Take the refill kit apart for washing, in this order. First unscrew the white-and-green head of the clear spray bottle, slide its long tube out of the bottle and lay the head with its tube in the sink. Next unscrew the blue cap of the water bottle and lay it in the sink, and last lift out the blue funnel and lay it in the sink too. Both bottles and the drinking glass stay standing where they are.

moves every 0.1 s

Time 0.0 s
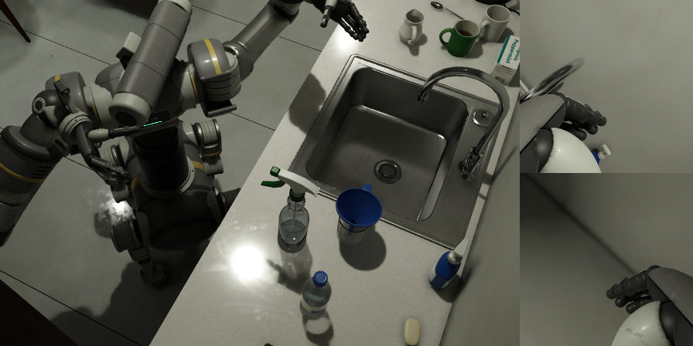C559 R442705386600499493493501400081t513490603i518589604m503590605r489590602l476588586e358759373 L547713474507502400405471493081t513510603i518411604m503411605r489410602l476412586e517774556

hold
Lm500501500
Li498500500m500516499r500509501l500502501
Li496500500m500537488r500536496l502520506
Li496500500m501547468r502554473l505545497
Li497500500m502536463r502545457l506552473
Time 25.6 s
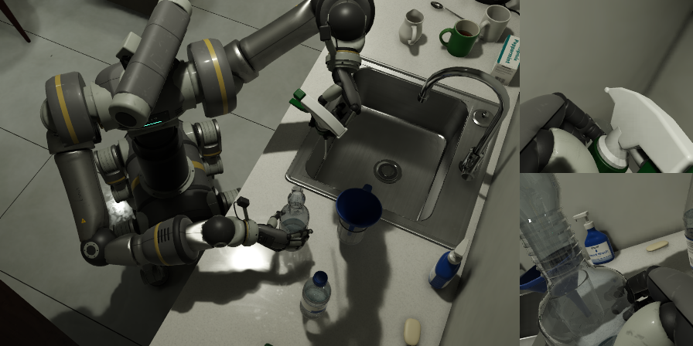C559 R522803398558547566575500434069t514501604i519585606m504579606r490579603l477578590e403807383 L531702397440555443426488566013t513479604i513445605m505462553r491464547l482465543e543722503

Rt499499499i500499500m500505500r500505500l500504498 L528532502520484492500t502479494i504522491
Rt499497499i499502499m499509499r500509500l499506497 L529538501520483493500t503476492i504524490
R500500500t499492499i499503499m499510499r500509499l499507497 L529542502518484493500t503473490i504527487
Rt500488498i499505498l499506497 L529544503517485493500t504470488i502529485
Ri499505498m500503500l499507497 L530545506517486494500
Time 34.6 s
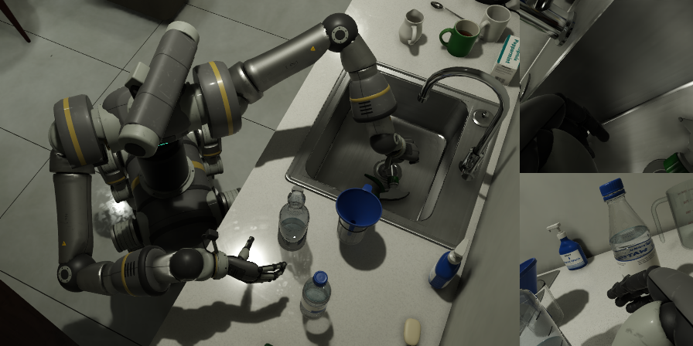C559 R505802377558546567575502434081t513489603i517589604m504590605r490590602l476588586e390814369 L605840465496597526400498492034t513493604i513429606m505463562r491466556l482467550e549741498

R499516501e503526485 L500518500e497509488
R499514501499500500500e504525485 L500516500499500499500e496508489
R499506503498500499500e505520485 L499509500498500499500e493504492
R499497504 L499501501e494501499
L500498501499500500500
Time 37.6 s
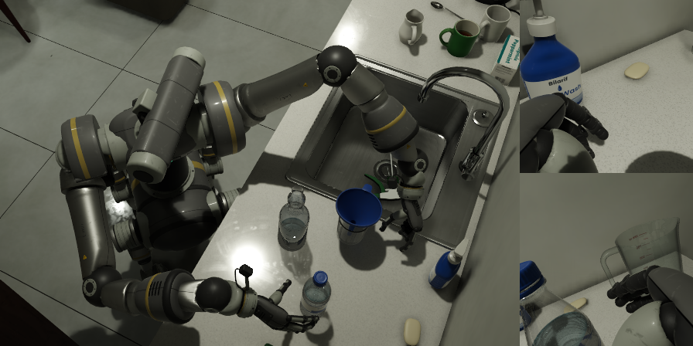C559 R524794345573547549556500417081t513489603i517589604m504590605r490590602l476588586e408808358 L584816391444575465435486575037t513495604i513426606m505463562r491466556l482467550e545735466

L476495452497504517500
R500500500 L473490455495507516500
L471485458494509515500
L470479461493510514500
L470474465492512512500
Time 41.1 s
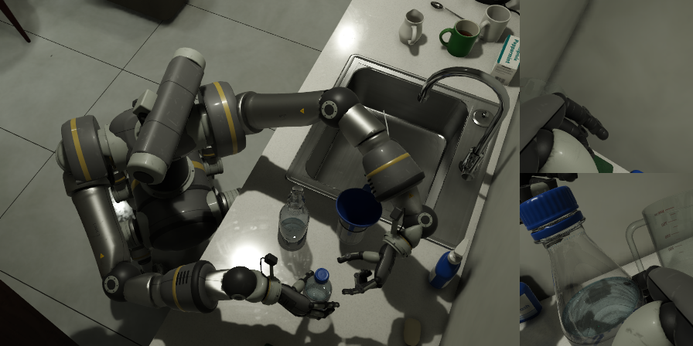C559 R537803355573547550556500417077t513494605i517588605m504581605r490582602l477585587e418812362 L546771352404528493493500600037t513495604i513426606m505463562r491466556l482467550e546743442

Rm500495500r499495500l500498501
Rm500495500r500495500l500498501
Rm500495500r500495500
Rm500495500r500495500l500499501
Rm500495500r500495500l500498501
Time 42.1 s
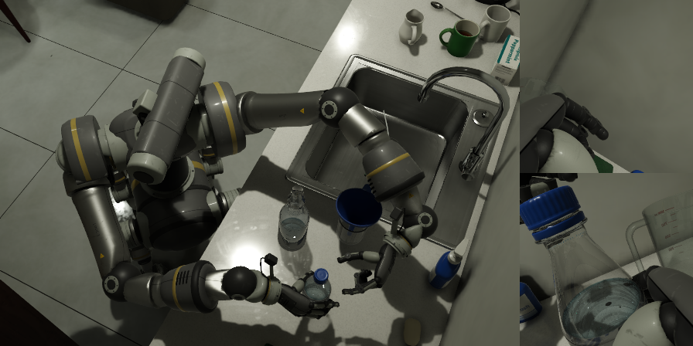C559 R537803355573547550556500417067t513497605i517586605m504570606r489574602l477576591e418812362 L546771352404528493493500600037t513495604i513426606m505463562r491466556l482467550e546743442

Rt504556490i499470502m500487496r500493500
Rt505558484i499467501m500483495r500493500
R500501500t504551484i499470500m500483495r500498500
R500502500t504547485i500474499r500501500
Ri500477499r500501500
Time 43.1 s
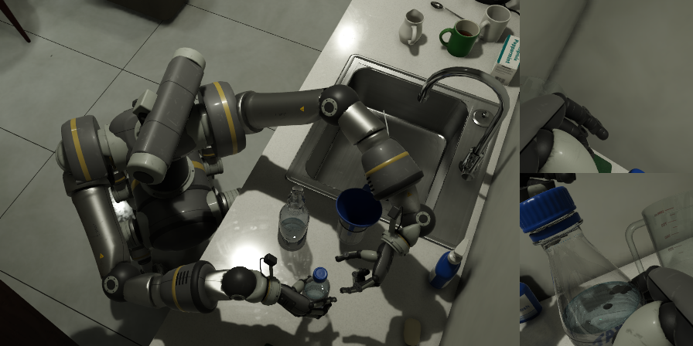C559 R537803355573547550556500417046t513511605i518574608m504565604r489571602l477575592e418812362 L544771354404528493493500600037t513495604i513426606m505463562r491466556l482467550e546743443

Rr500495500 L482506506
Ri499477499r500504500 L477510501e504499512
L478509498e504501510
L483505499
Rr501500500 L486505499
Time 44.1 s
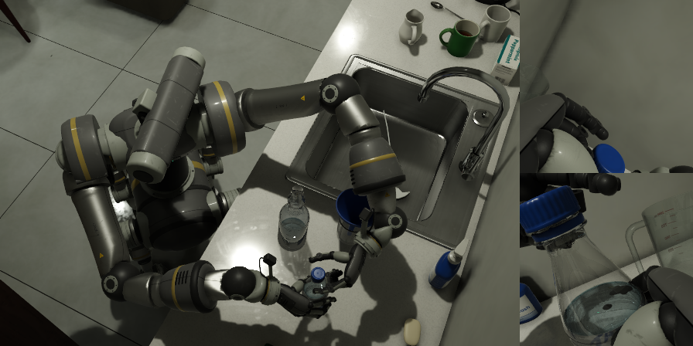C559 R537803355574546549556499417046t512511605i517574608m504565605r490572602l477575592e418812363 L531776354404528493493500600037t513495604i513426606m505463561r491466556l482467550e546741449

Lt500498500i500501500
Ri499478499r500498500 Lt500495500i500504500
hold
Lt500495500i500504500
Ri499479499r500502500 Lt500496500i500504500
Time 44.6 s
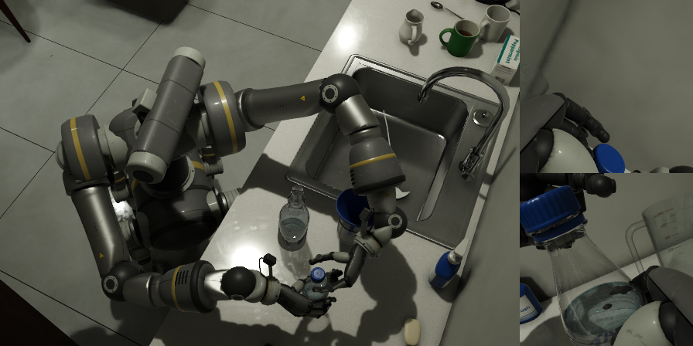C559 R537803355574546549556499417046t512511605i517574608m504565605r490570602l477575592e418812363 L531776354404528493493500600030t513490604i513431606m505463561r491466556l482467550e546741449

Lt500496500i500504500
Lt500496500i500505500
Ri499479499r500498500 Lt500496500i500505500
Ri499479499r500496500 Lt500496500i500505500
Lt500496500i500506500
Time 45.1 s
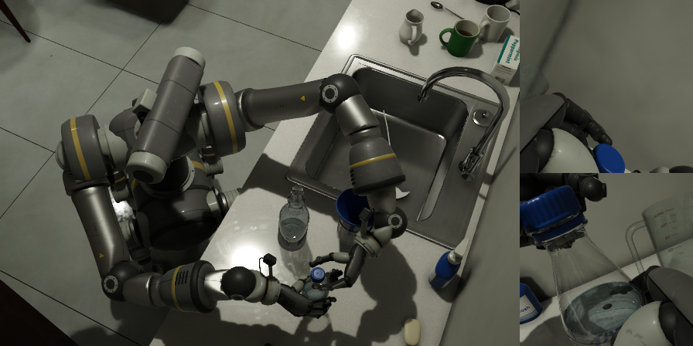C559 R537803355574546549556499417046t512511605i517574608m504565605r490570602l477575592e418812363 L531776354404528493493500600021t513484604i513438606m505463561r491466556l482467550e546741449

Rt505546485i499479499m500487497r500503500 Lt500496500i500506500
Li500506500
Lt499496500i500506500
Ri499479499r500497500 Lt499496500i500506500
Rr500493500 Lt499500500i500502499
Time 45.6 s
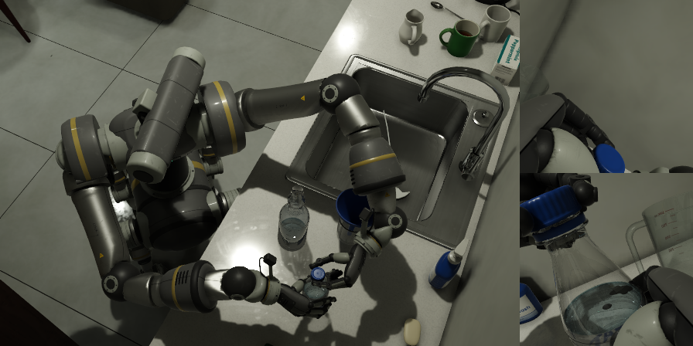C559 R537803355574546549556499417046t512511605i517574608m504565605r490572602l477575592e418812363 L531776354404528493493500600014t513480605i513444606m505463561r491466556l482467550e546741449

Lt502480494i504521492m499500500r500500499l500500499
Rt505546485i499479499r500503500 Lt505461481i508538477m500500498r500500497l500500498
Lt508451467i511545463m500500498l501500498
Li508542464m500500498l501500498
Lt506456472i508539470m500499498r500500498l501499498
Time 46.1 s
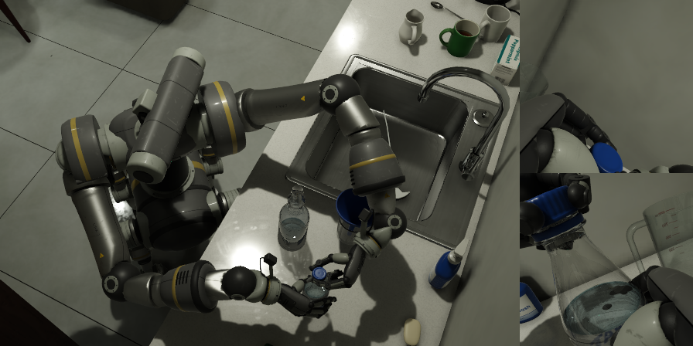C559 R537803355573547550556499417046t512511605i517574608m504565605r490573602l477575592e418812363 L531776354404528494493500600008t514476603i514450604m505460556r491466553l482467548e546741449

Ri499480499m500488497r500495500 Lt507454468i510541466r500500498
Lr500500498l500500498
Ri500480499r500498500 Lt507455469i510542466r500500498l500500498
Ri500479499r500504500 Lm500502500r500500498
hold
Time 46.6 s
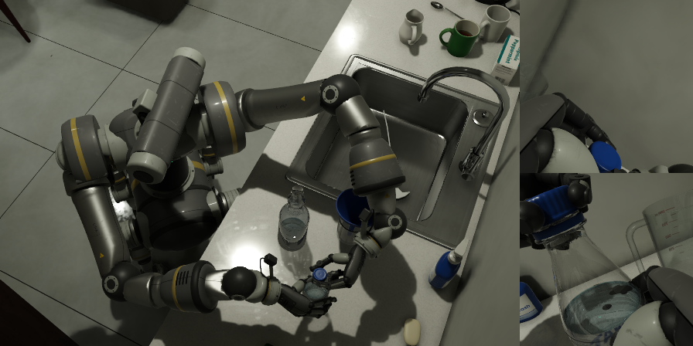C559 R537803355573547550556500417046t513511605i517574608m504565605r490571602l477575592e418812363 L531776354404528494493500600009t513475603i514448604m505459555r492466550l482466545e546741449

R500503500500502501500 L500500500500498500500r500499498l500499498
R500503500500504501500i499480499r500496500 L500500500500496500500
R500503500500506500500i499480499r500493499 L500500500501492500500
R501503500500509500500i499480499r500496500 L501500500501489500500
R501503500500511500500i499479499r500504500 L501500500500487500500r500499499
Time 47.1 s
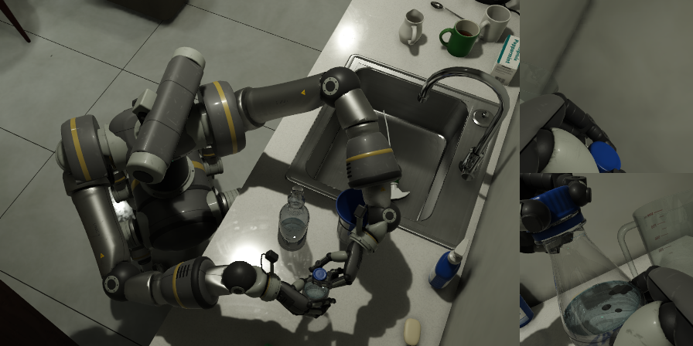C559 R537803355577547543548500412046t512511605i518574608m504565606r490569602l477575592e418813363 L531776354406527482481500598009t513475603i514449604m505459555r492466548l482465543e546739453

R501503500499512500500 L501500500500486499500
R501503500499513500500 L500500500501486499500
R501503500500513500500i499480499r500498500e503500502 L500500499500486500500
R501503500500513500500i499480499r500494500e501493499 L501500499500485500500
R500503500499513500500e502492499 L501500499500485500500t509454468m500502500r500499499
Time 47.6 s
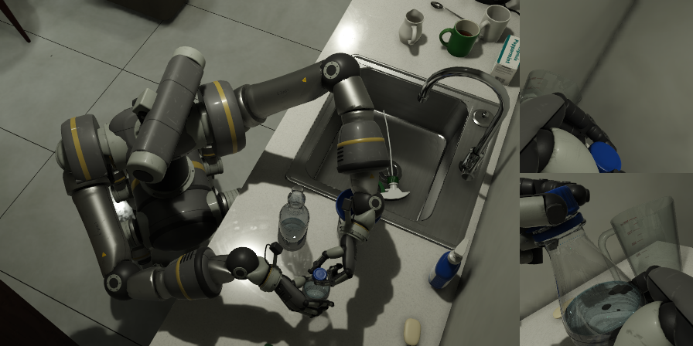C559 R537803354584547527530501405045t512512605i518575608m504565606r490570602l477575592e419813363 L531776353413528460459500591009t513476603i514449604m505459555r492465547l482465543e547738462

R500503500499513500500t506545486r500503500e504492499 L500500499500485500500
R501503500499513500500e505491499 L500500500500486500500m500502500
R501503500500513501500e506489499 L500500500500487500500
R501503500500512501500m500488497r500498500e507487499 L500500500500487500500
R501502500500510500500r500493500e506488499 L499500499501488500500
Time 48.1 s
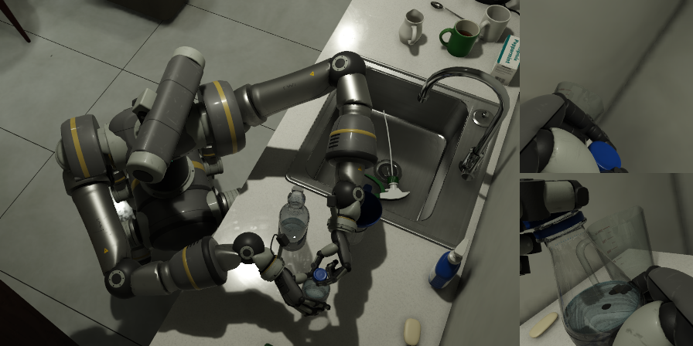C559 R537803353588547507508500400046t513512605i517575608m504565606r490572602l477575592e421807363 L531776352425528439437500578008t514475603i514449604m505460553r492464547l482465543e553747472

R501502500500508500500e505491500 L499500500501491500500
R501502500500505500500i500480499r500503500 L500500500500495500500
L501500500500498500500
hold
Rr500500499
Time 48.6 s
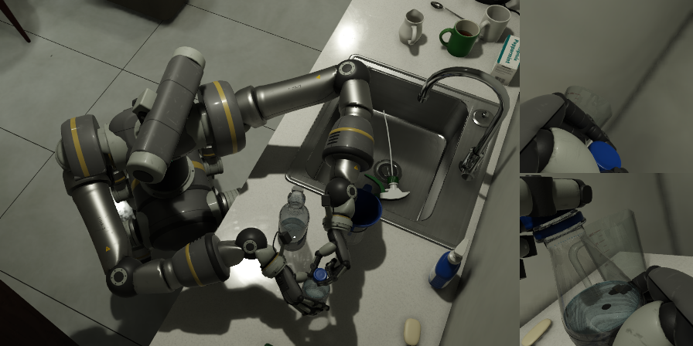C559 R537803353588547502502501400046t513512605i517575608m504565606r490573602l477575592e423804363 L531776352430528435432501573008t515475603i514449604m505460553r492464547l482465543e557757475

Ri499480499r500494500
Lt503474489i504525488m500501500
Ri500480499r500502500 L500500500t499500500i500501500m500500501
Lt500501500i500499500
hold
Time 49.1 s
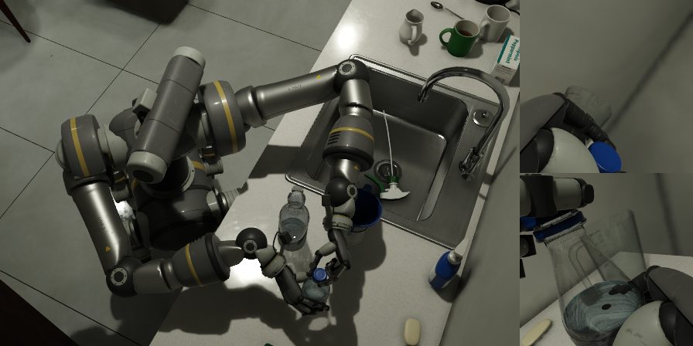C559 R537803353588547502502500400046t513512605i517575608m504565606r490572602l477575592e423804363 L531776352430528435432500573012t514478604i514446605m505460554r492464547l482465543e557757475

Li500500499
Rt503545486i499480499r500497500 Lt500500499i500500499
Lt500504500i500496500m500501501r500501501l500500501
Lt499510501i499489501m500501503l501502502
Ri500480499r500503500 Lt499514501i499483501m500504506r500502505l500501504
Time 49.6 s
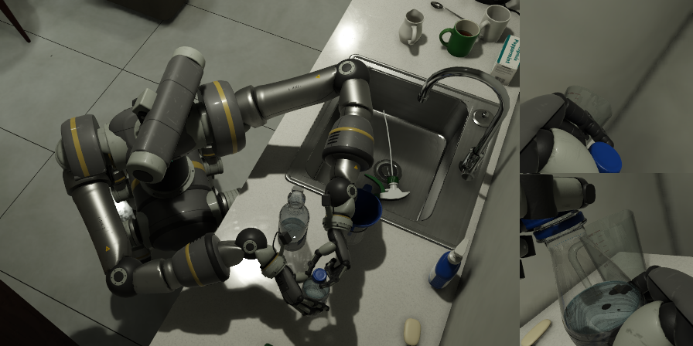C559 R537803353588547502502500400046t513512605i517575608m504565606r490570602l477575592e422804363 L531776352430528435432500573021t514484604i513439605m505461555r492465548l482466544e557756475

Lt499509501i499488501m500502506r500501504l500501503
Li500495500m500503508
Rr500497500 Li500501500m500502508r500500502l500500501
R501502502499500501500r500493500 Lm500501508l500500501
Rt502545486r500495500 Lr500500502
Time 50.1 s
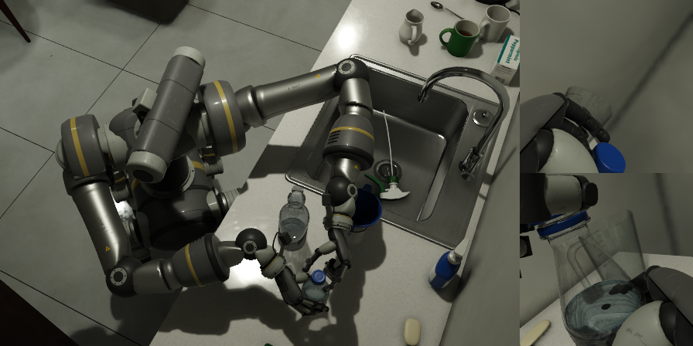C559 R537803353588547502502501400046t515512605i517575608m504565606r490569602l477575592e422805363 L532776352430528435432500573029t513491604i513432605m505466563r492466553l482467547e557756475

Rr500503500 L500501499m500498506l500500501
Lm500497504r500500502l501500501
L503499502r500500502l501500502
L508496508
Rt500545486m499488497r500496500 L516485510499498502500m500499501
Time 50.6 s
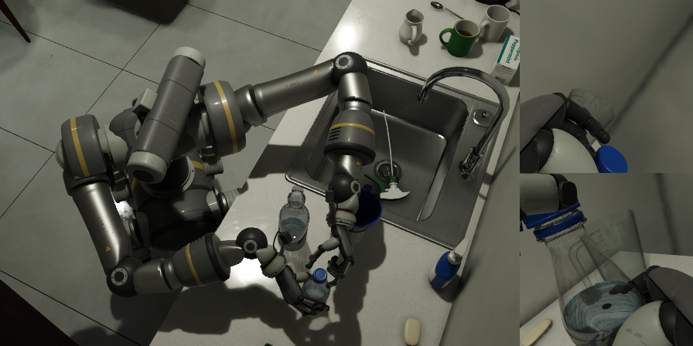C559 R537803353588547502502500400046t513512605i517575608m504565606r490573602l477575592e423804363 L534774355430528435432500573031t513491604i513432605m505463567r492466555l482467549e555752477

L525473509497496504500m500500498l500500501
Rr500498500 L524469503499492508500m500500496
Ri500479499m500487496r500503500 L515473497503487514500
R501503500500499500500e499497499 L506480495508484518500
R501503500500497500500e496493497 L501487497511483518500m500501499
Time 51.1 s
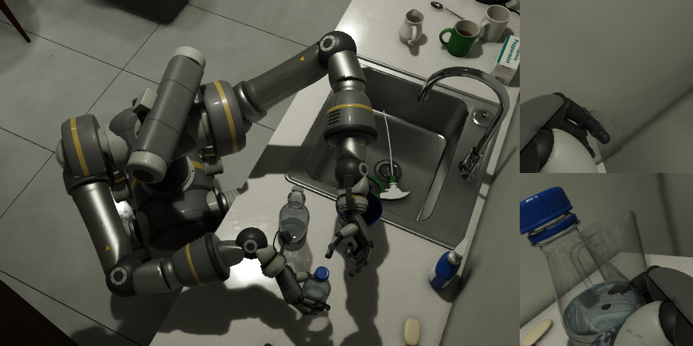C559 R537803353588547503503500400045t511512605i519575608m504565606r490573602l477575592e422804362 L543760355440517421420479556031t513491604i513432605m505463563r492466555l482467550e546738479

R500503500500494500500t504545486i499480499m500488497r500498500e493490495 L496491502512483516500e490488503
R501504499500491501500i499480499r500495500 L494495506513483515500e491491504
R502504500500490501500e491494494 L492498510515482514500
R500503500500489500500t505545486m500487497r500502500e491495496 L486499514517483511500e482482503
R500503500500489500500 L480500517519489505500e488488503
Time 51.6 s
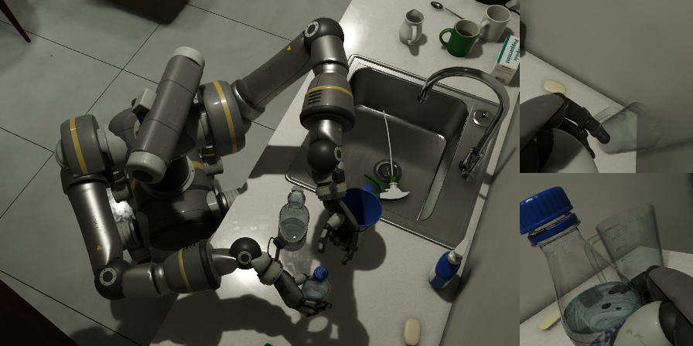C559 R537803354586547518521500402045t512512605i519575608m504565606r490571602l477575592e418799359 L538758360463528412417448519030t513491604i513432605m505464563r492466555l482467550e538729481

R502503500500489500500 L475501518521498498500e492492500
R502504500500489500500 L472500515520508492500e501501496
R501504500500489500500t505545486i498480499r500497500 L475498510517516490500e507506494
R502504500500489501500 L482498506513520489500e507506492
R501504501500489501500 L485496504510522489500e506504492
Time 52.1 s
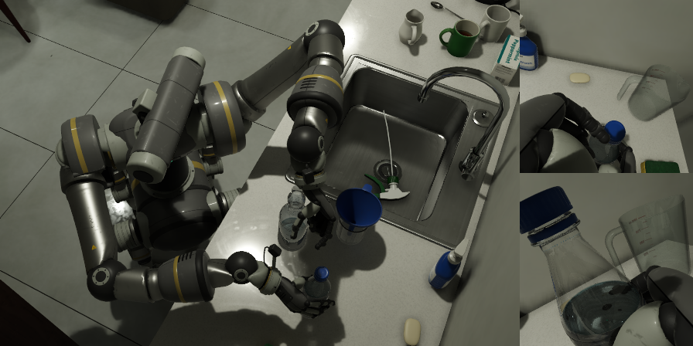C559 R537803355581547535540500408045t512512605i518575608m504565606r490570602l477575592e414796358 L524758367453560435413457523030t513491604i513432605m505464563r492466555l482467550e538729479

R500504501500489500500t505545486r500503500 L487497502509523489500
R501504501500488500500 L490497501508524489500
R502504500501490500500 L493497499507524490500
R501504500501493500500m499488497r500497500 L494497499507524491500
R501503500500495500500r500493500 L495498498506525491500
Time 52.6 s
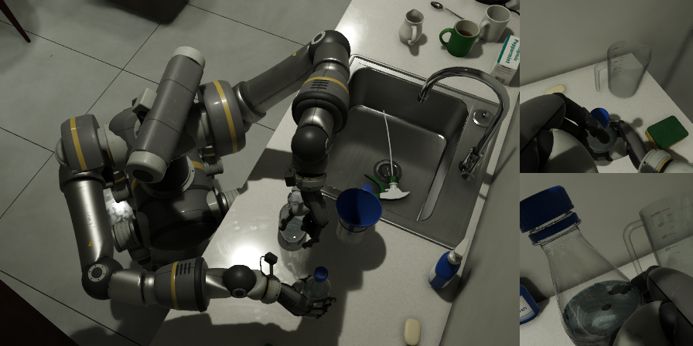C559 R537803355574547549555500416045t513512605i518575608m504565606r490572602l477575592e413791357 L519757369445578469423467555030t513491604i513432605m505464563r492466555l482467550e541731473

R501503500r500495500 L496499497505525491500
Ri499479499r500503500 L498500497505525492500
L498499496504526492500
L499500495503526493500
Rr500499500 L500501495502526494500
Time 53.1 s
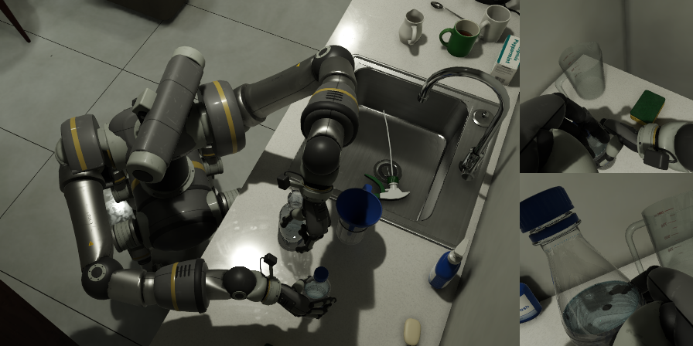C559 R537803355573547549556500417045t513512605i517575608m503565606r490573602l477575592e413791357 L518757368450587502453471584030t513491604i513432605m505464563r492466555l482467550e543733463

Ri499480500r500495500 L501502494500526494500
L502502493499526494500
Rr500502500 L503502493498526495500
L504503493497526495500
L505504493496526495500
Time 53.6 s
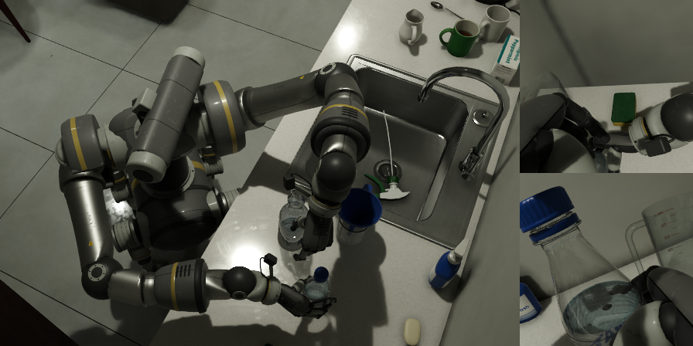C559 R537803355573547549556500417045t513512605i517575608m503565606r490572602l477575592e413791357 L520758365466592520496478597030t513491604i513432605m505464563r492466555l482467550e544737454

Rr500499500 L505504492495526496500
Rr500496500 L507505491493526496500
L508505491492525496500
Rm501488497r500502500 L509506492492525496500
L510507491491525495500
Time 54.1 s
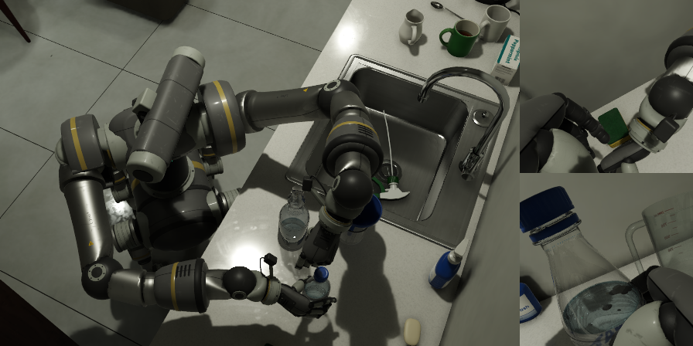C559 R537803355573547549556500417045t513512605i517575608m504565606r490571602l477575592e413791357 L524761360484597519542489590030t513491604i513432605m505464563r492466555l482467550e546742446

L511508491490524495500
Rr500499500 L512509491490524496500
Rr500495500 L513511491490524496500
L513512491490523496500
Rr500502500 L512511493491520496500
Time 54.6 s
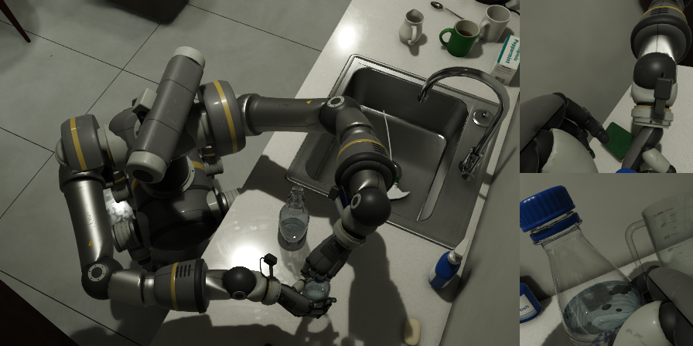C559 R537803355573547549556500417045t513512605i517575608m504565606r490570602l477575592e413791357 L531766355497600504576499565030t513491604i513432605m505464563r492466555l482467550e547748439

L509508495494514497500
L505505497497508498500
Rr500499500 L502502499498504499500
Rr500496500 L501501500
hold
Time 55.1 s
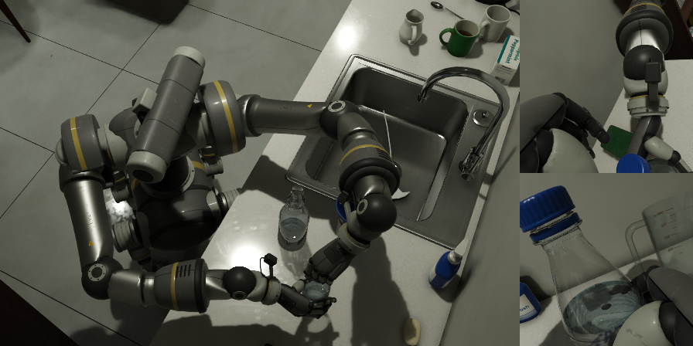C559 R537803355573547549556500417045t513512605i517575608m504565606r490570602l477575592e413791357 L534768354500600499583500556030t513491604i513432605m505464563r492466555l482467550e548750437

Rr500502500
hold
L501502499t500498500i500501500
Rr500499500 L500507500t500495500i500505500
Rr500495500 L500513500t500499500i500501500
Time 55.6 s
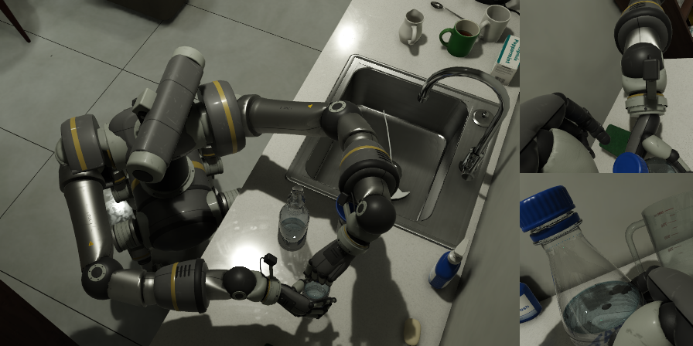C559 R537803355573547549556500417045t513512605i517575608m504565606r490572602l477575592e413791357 L533770354500600499583500556026t513488605i513434605m505464563r492466555l482467550e548751437

L500515500t500499500
Ri500480500r500502500 L500515500t500501500
L500510500
hold
Rr500499500
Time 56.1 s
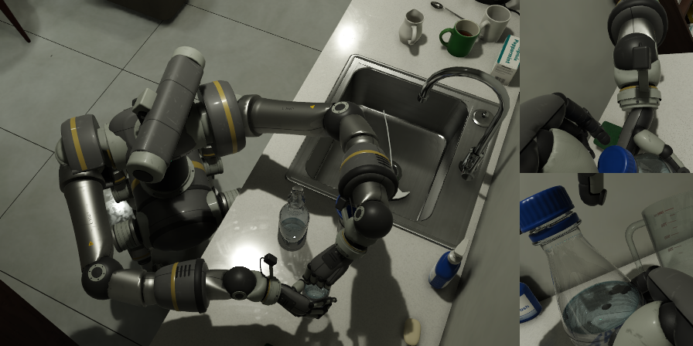C559 R537803355573547549556500417045t513512605i518575608m504565606r490573602l477575592e413791357 L533775354500600499583500556027t513488605i513433605m505464563r492466555l482467550e550753439

Rr500495500
Lt500498500i500502500
Rr500503500 Lt500495500i500505500
Lt500491500i500508500
Lt500489500i500510500
